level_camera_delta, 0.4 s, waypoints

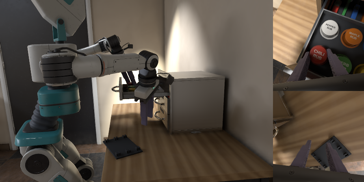R 34 277 790, -1 94 34, -46 29 -84, 45. L -37 183 1153, 33 91 23, 58 0 -81, 51. Base. Camera 417, -1 20 98, 100 4 0

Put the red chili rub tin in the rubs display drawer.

R500500500500500500501 L500508500500500500515 B500500500
